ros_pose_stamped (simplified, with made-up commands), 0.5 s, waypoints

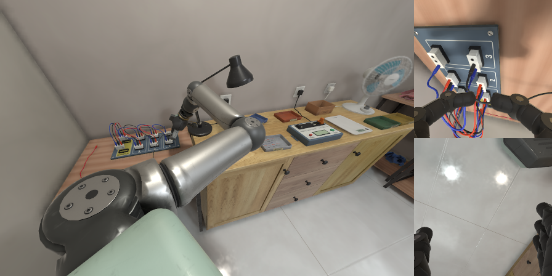R 323 -412 -6, 0 0 -100, 0 100 0, 126, tips 0 -75 145, 23 74 147, 0 74 147, -23 74 147. L 408 630 99, -28 49 -83, -66 -72 -21, 16, tips 0 18 129, 23 -102 129, 0 -16 131, -23 -102 129. Base. Head 45 38. Camera 115 59 552, 55 56 -62, 71 -71 0
right_pose: {position: {x: 0.3226, y: -0.4120, z: -0.0059}, orientation: {x: 0.000, y: -1.000, z: -0.001, w: 0.001}}
right_gripper: {position: 0.1261}
right_thumb: {thumb_x: 0.0000, thumb_y: -0.0753, thumb_z: 0.1451}
right_index: {index_x: 0.0230, index_y: 0.0736, index_z: 0.1467}
right_middle: {middle_x: 0.0000, middle_y: 0.0736, middle_z: 0.1467}
right_ring: {ring_x: -0.0230, ring_y: 0.0736, ring_z: 0.1467}
left_pose: {position: {x: 0.4078, y: 0.6303, z: 0.0989}, orientation: {x: -0.901, y: 0.319, z: 0.222, w: 0.194}}
left_gripper: {position: 0.0159}
left_thumb: {thumb_x: 0.0000, thumb_y: 0.0177, thumb_z: 0.1286}
left_index: {index_x: 0.0230, index_y: -0.1025, index_z: 0.1292}
left_middle: {middle_x: 0.0000, middle_y: -0.0158, middle_z: 0.1307}
left_ring: {ring_x: -0.0230, ring_y: -0.1024, ring_z: 0.1294}
base: {forward: 0.0000, left: 0.0000, turn_left: 0.000}
head: {pan: 0.786, tilt: 0.664}

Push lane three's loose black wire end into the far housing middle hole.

right_pose: {position: {x: 0.3227, y: -0.4112, z: -0.0056}, orientation: {x: 0.000, y: -1.000, z: 0.000, w: 0.001}}
left_pose: {position: {x: 0.3719, y: 0.6177, z: 0.1370}, orientation: {x: -0.964, y: -0.153, z: 0.145, w: 0.163}}
left_gripper: {position: 0.0160}
left_thumb: {thumb_x: 0.0000, thumb_y: 0.0180, thumb_z: 0.1289}
left_index: {index_x: 0.0230, index_y: -0.1025, index_z: 0.1291}
left_middle: {middle_x: 0.0000, middle_y: -0.0164, middle_z: 0.1305}
left_ring: {ring_x: -0.0230, ring_y: -0.1034, ring_z: 0.1291}
